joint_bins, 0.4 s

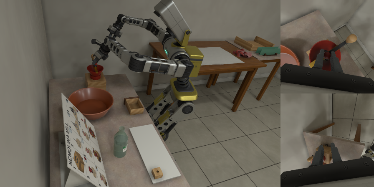R joints 102 71 -87 101 -85 72 -87, 508 -315 244, 46 25 -86, -75 -40 -52, 22. L joints 98 14 -92 76 -100 64 36, 590 -24 205, 47 -27 -84, -50 -87 0, 20. Torso joints 355. Base. Camera 472 1246 856, -14 -81 -57, -99 9 12

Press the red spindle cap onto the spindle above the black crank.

128 119 128 133 130 137 146 128 129 127 128 127 129 129 127 71 128 128 128 128
